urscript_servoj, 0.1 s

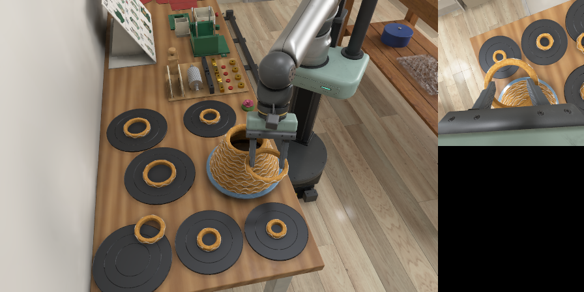R joints -20 42 -23 67 27 56 148, 736 107 992, 31 14 -94, 42 -91 0, 59. Torso joints 460. Camera 1236 255 1621, -58 -33 -75, -49 87 0
servoj([-0.3458, 0.7401, -0.4094, 1.1679, 0.4714, 0.9808, 2.5809])
rq_move(118)
set_torso([0.460])

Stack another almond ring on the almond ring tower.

servoj([-0.3366, 0.6283, -0.4260, 1.3463, 0.4679, 0.9214, 2.5353])
rq_move(110)
